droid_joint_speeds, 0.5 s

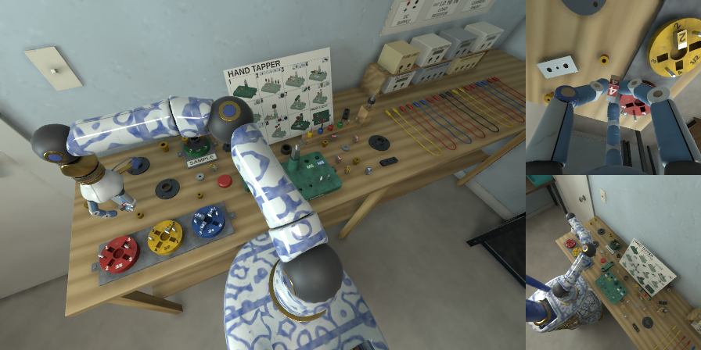R joints -3 65 85 85 -65 87 -87, 421 378 115, 1 2 -100, -99 12 -1, 23, tips 0 -14 147, 10 8 146, -28 16 146. Torso joints 522. Base. Head -22 55. Camera 7 124 675, 53 -21 -82, -37 -93 0

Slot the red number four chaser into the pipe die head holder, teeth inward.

[-0.21, 0.10, 0.04, 0.19, -0.10, -0.04, -0.61, 0.94, 0.000, 0.000, 0.000, 0.000, 0.000, 0.000, 0.000, 0.000, 0.000, 0.000, 0.000, 0.000, 0.000, 0.00, 0.00]
